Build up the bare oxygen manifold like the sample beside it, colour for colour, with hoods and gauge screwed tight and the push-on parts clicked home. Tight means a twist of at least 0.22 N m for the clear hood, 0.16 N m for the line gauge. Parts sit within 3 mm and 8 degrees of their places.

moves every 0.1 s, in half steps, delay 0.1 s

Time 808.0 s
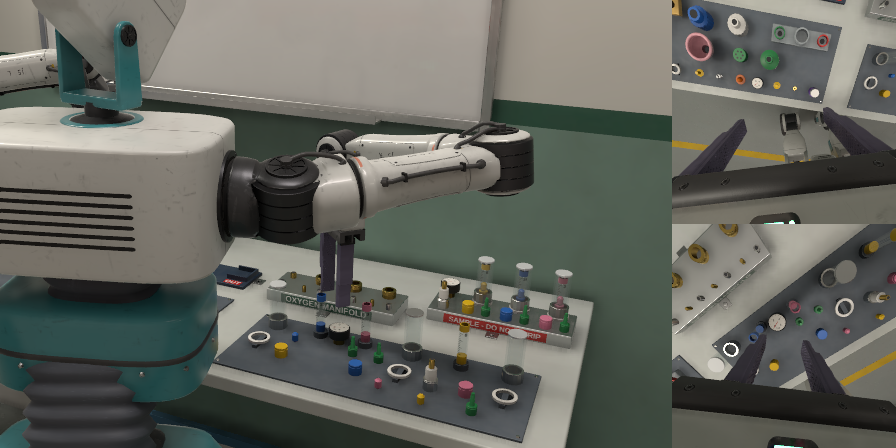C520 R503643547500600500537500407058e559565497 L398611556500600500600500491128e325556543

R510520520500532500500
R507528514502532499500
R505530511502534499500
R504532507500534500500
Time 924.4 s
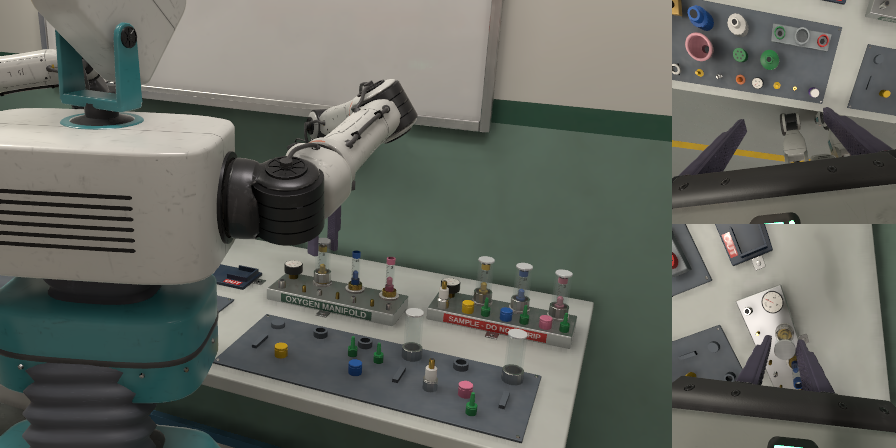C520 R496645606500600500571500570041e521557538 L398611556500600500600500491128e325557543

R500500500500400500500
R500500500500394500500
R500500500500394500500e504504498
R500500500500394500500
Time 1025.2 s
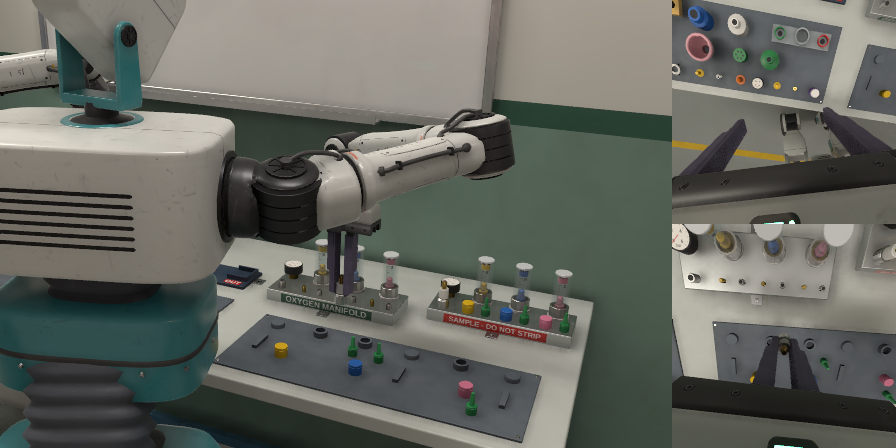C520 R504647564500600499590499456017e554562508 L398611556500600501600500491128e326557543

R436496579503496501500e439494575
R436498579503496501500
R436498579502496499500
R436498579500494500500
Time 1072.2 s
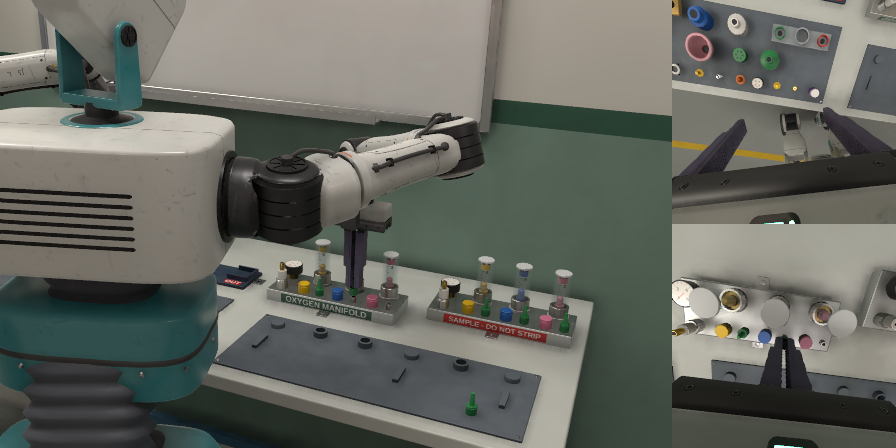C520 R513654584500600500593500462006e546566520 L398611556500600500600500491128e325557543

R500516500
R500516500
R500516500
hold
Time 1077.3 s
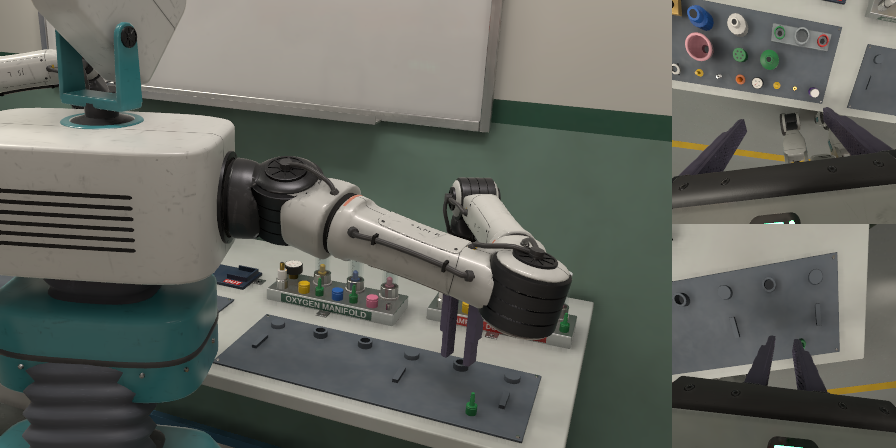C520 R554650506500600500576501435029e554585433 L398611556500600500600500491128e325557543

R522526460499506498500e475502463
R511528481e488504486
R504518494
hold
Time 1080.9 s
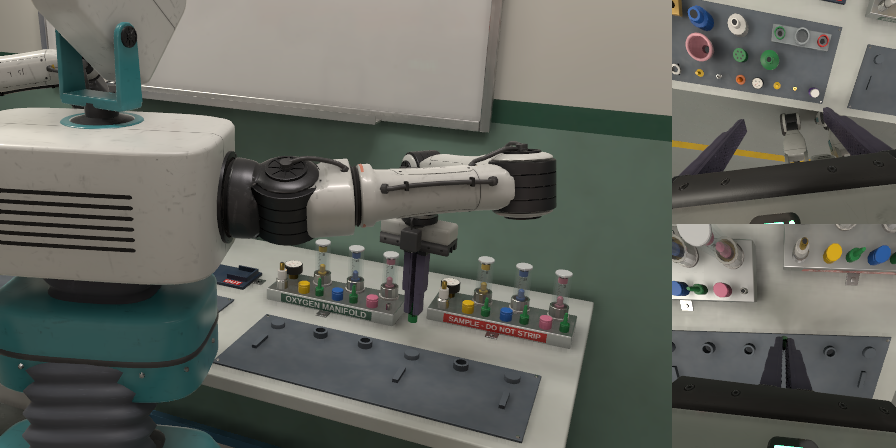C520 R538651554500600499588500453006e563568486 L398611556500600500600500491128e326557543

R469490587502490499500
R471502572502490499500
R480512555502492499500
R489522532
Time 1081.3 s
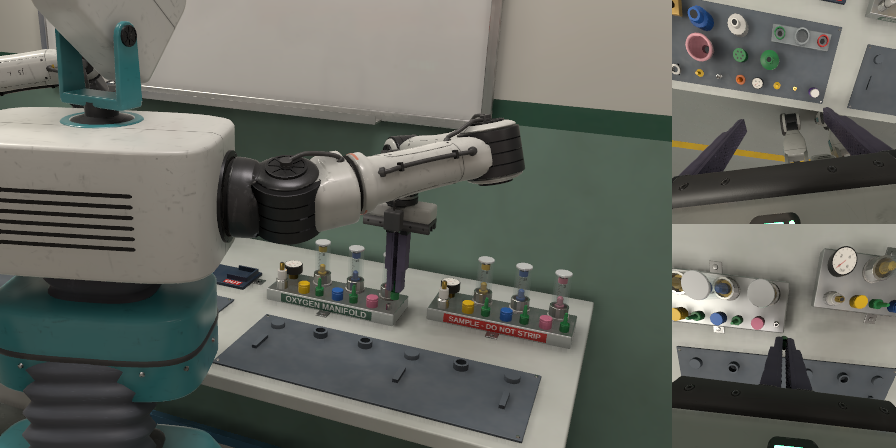C520 R531650574500600499592500460006e554563507 L398611556500600500600500491128e325557543

R496524515503498501500
R500516504
hold
R500500500
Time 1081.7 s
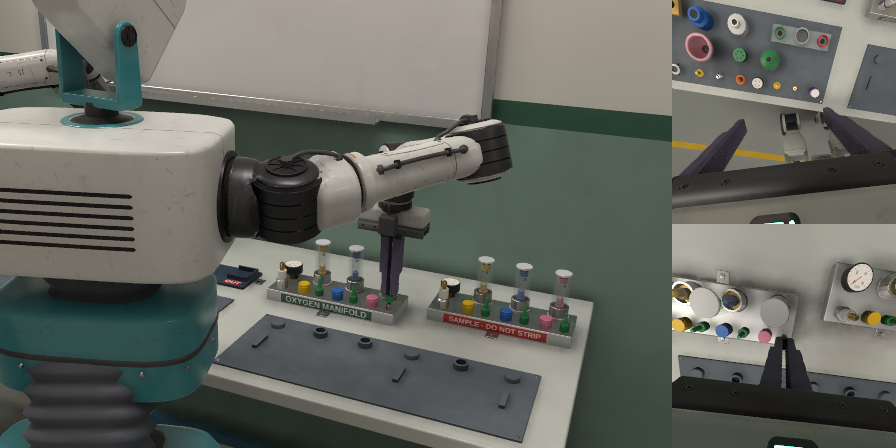C520 R530654577500600500592500462006e554565509 L398611556500600500600500491128e325557543

hold
hold
R500504500
R500506500
R500512500
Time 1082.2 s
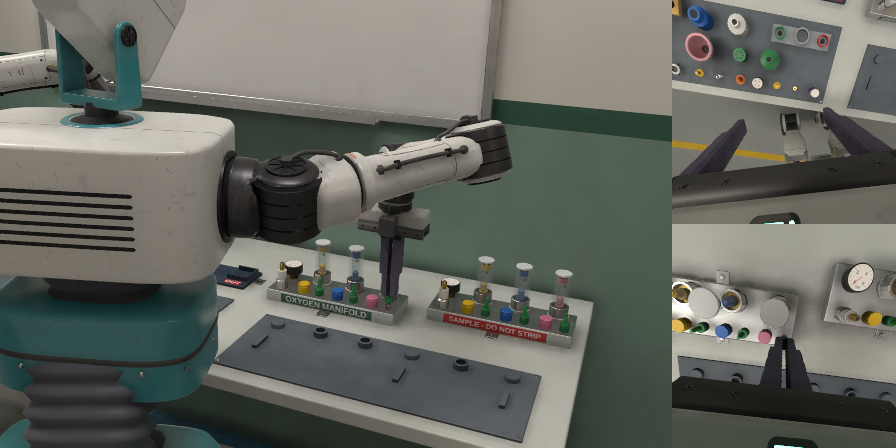C520 R530655577500600500592500462006e553565509 L398611556500600500600500491128e325557543

R500514500
R500516500
R500516500
R500510500
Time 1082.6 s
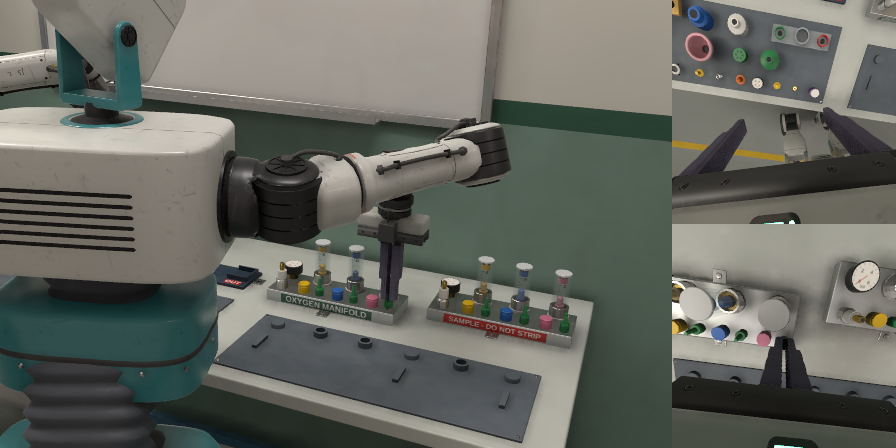C520 R530658577500600500592500462006e553566510 L398611556500600500600500491128e325557543

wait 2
R500512500
R500522500
R500532500
R500538500
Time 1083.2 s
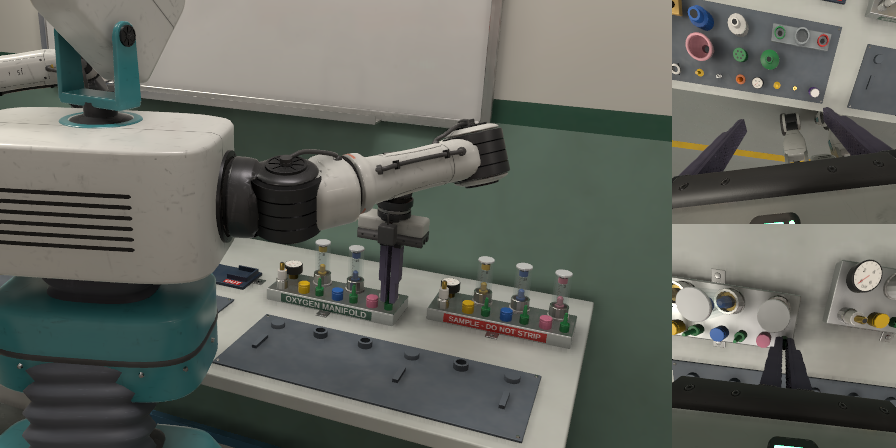C520 R530659578500600501592500462006e553567510 L398610556500600501600500491128e326557543

R499538498498500501500
hold
R499538498
hold
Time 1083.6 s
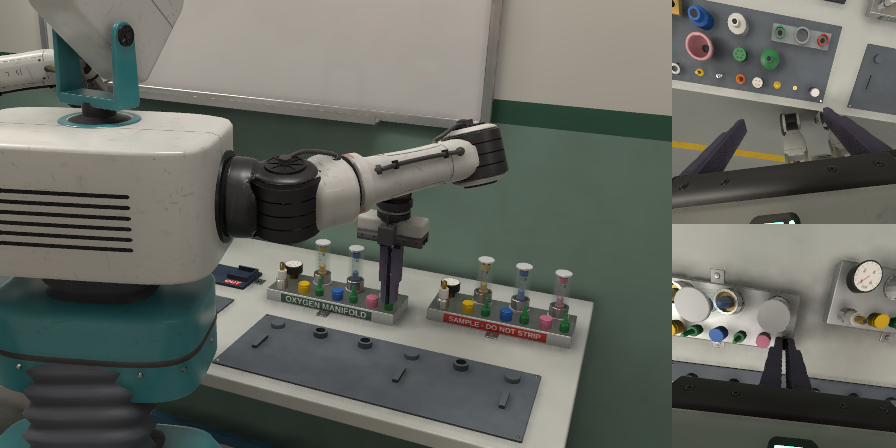C520 R530659578500600500592500462006e553567511 L398611555500600501600500491128e325557543

R499534498
R499522498
R499510498
R499502498
R499496498
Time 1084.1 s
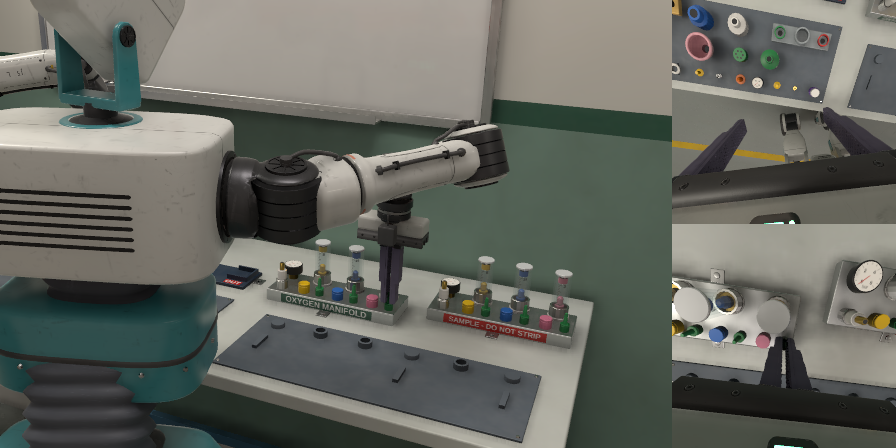C520 R530659578500600500592500462006e553567510 L398611556500600500600500491128e325557543

R499494498
hold
hold
R499494498500500500510
hold
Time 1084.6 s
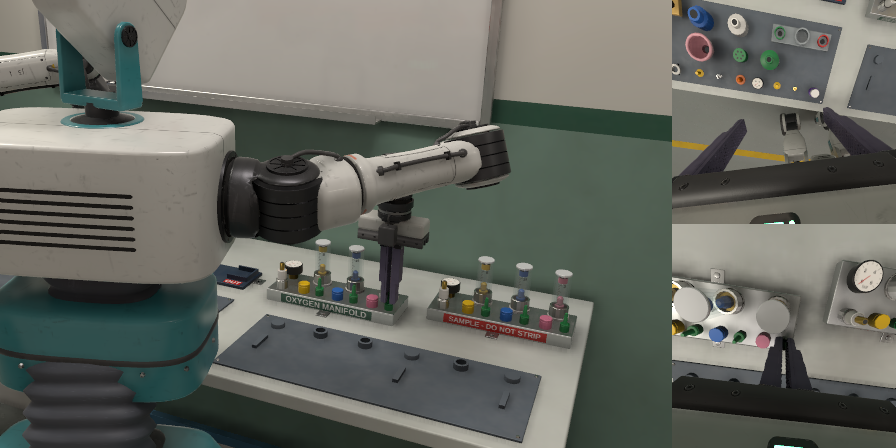C520 R530659578500600500592500462006e553567510 L398611556500600500600500491128e325557543

hold
hold
hold
hold
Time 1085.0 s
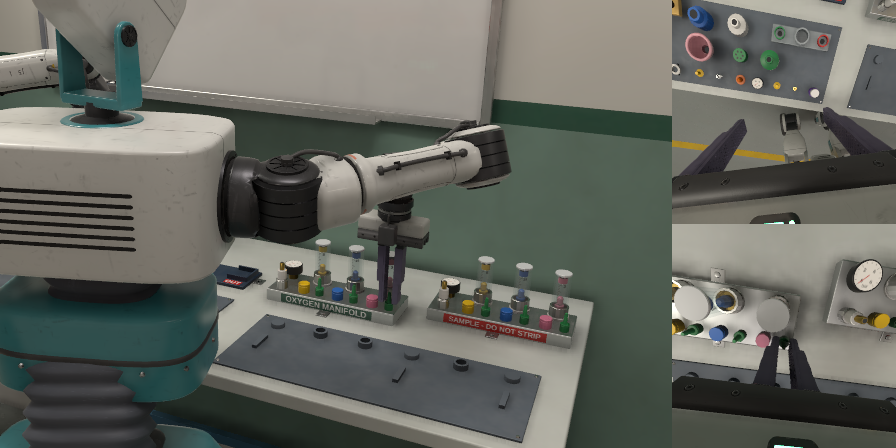C520 R530658577500600501593500462016e553567510 L398611556500600500600500491128e325557543

R501500502
hold
hold
hold
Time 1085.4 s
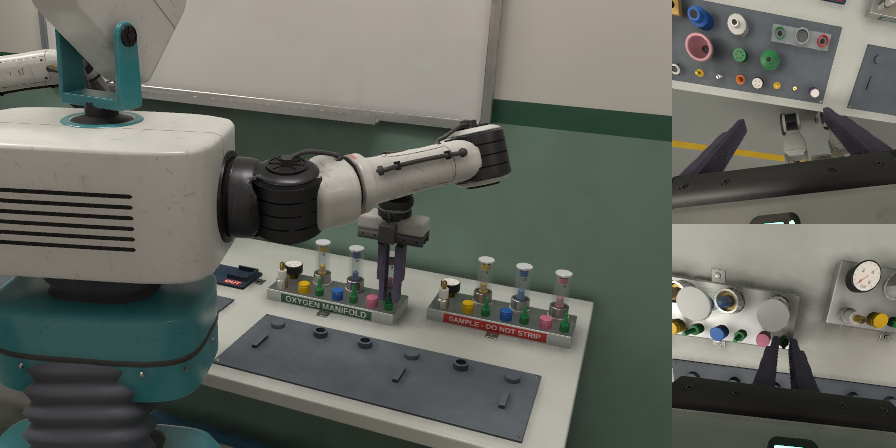C520 R530658577500600500592500462016e553567510 L398611556500600500600500491128e325557543

R500474500e499482498
R498448496500500500534e503478492
R492442484e508478480
R487452469e514486471
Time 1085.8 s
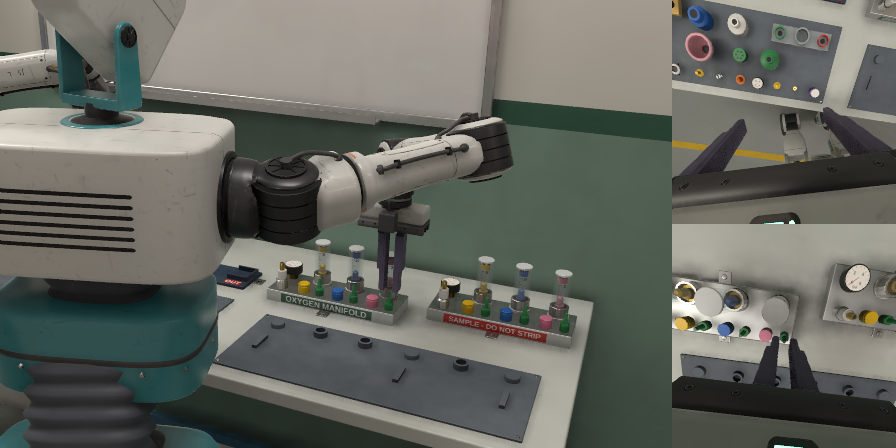C520 R530651577500600501592500462016e554564509 L398611556500600500600500491128e325557543

R479464444e521490456
R470474421
R464480415
R469482424
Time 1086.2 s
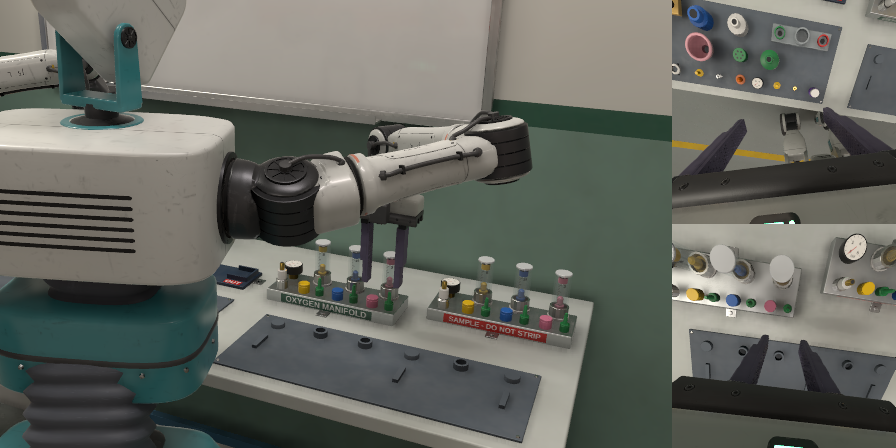C520 R524643563500600501592500462050e558561499 L398611556500600500600500491128e325557543

R477488444
R485494465
R494498483
R497500495
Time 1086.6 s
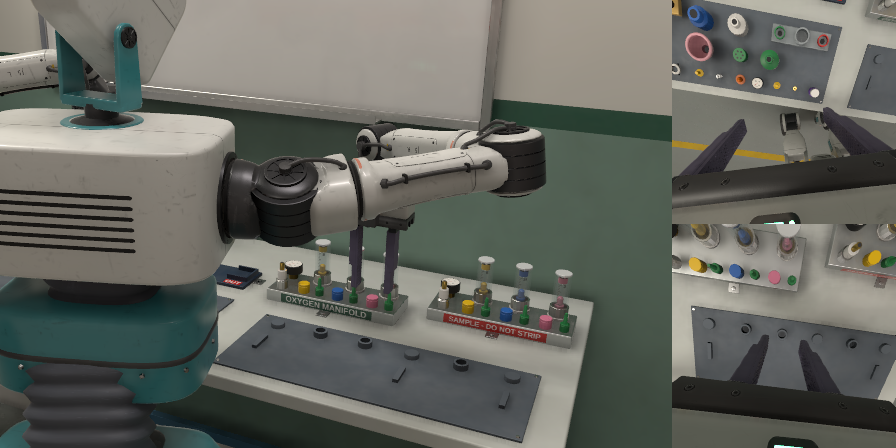C520 R520641552500600501592500462050e561563490 L398611556500600500600500491128e325557543

hold
hold
hold
hold
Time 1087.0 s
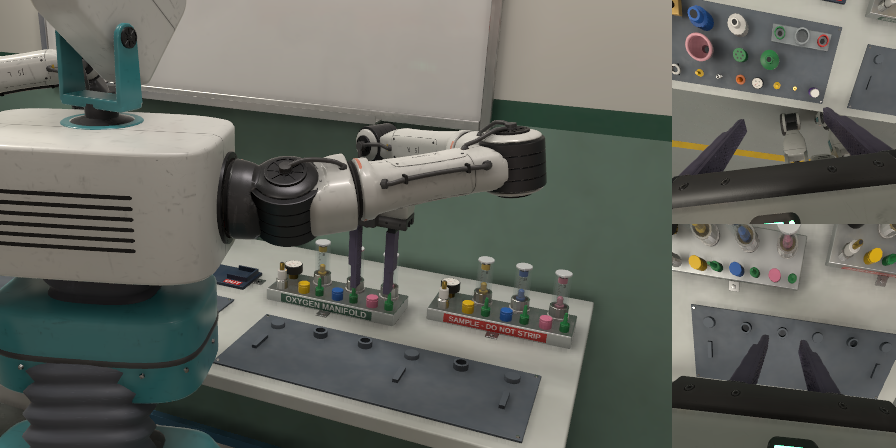C520 R519641552500600500592500462050e561563490 L398611556500600500600500491128e326557543

hold
hold
hold
hold
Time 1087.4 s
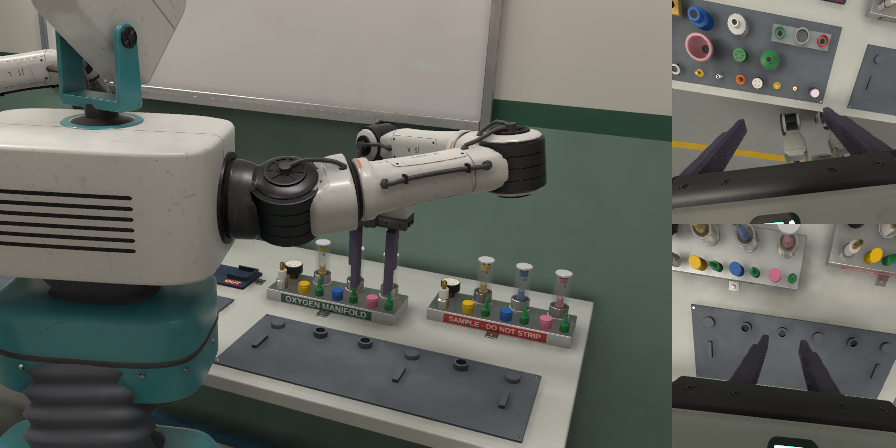C520 R519641552500600500592500462050e561563490 L398611556500600500600500491128e326557543

done
